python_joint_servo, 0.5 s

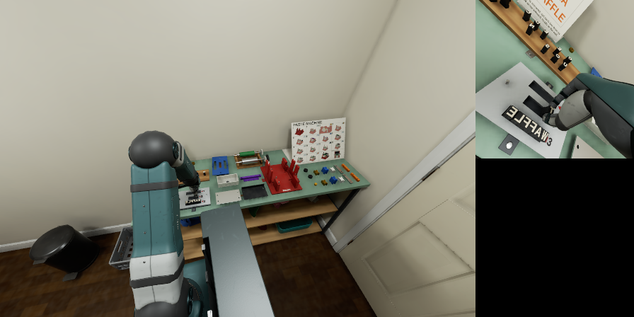R joints 98 37 115 0 -3, 4 -504 45, -1 17 -98, -9 -98 -17, 5, tips 16 31 124, 16 58 126, 7 44 70. Torso joints 637. Base. Head -105 41. Camera -82 91 797, -20 -73 -66, -97 26 0
arm.servo_j([1.708, 0.652, 2.014, 0.003, -0.059])
arm.gripper.move(0.005)
arm.move_thumb(0.016, 0.031, 0.124)
arm.move_index(0.016, 0.058, 0.126)
arm.move_middle(0.007, 0.044, 0.070)
torso.move(0.637)
base.move(0.000, 0.000, 0.000)
head.move(-1.834, 0.721)

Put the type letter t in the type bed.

arm.servo_j([1.706, 0.665, 2.006, -0.002, -0.057])
arm.gripper.move(0.000)
arm.move_thumb(0.016, 0.034, 0.123)
arm.move_index(0.016, 0.056, 0.125)
